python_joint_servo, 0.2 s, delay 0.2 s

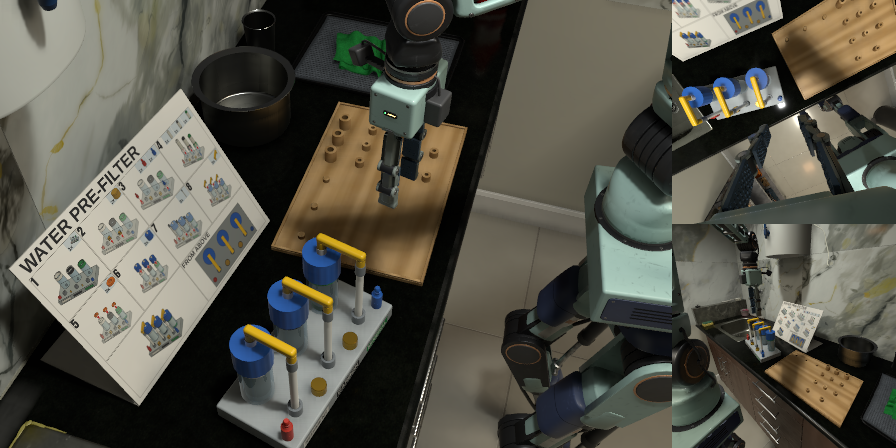R joints -34 4 -14 103 1 73 40, 411 140 328, 1 0 -100, -35 -94 0, 50. Torso joints 405. Base. Camera 370 883 1082, 11 -65 -75, -98 -17 0
arm.servo_j([-0.592, 0.075, -0.250, 1.793, 0.015, 1.271, 0.692])
arm.gripper.move(0.050)
torso.move(0.405)
base.move(0.000, 0.000, 0.000)

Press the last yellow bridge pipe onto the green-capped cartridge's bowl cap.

arm.servo_j([-0.597, 0.025, -0.244, 1.849, 0.001, 1.275, 0.706])
